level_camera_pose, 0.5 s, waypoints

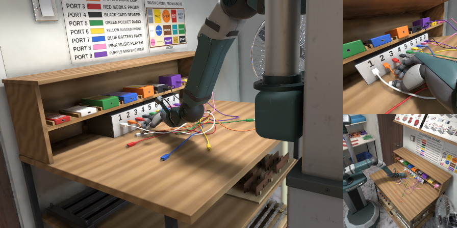R -122 316 1037, -83 54 15, 13 -7 99, 16, tips 15 31 124, 24 63 125, 6 62 125. Base. Camera 1117, -2 25 97, 100 8 0
R470579509417554515513493599016t500500500i500500500m500500500 B500500500

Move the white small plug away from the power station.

R469580508417555514512492599017t500499500m500501501
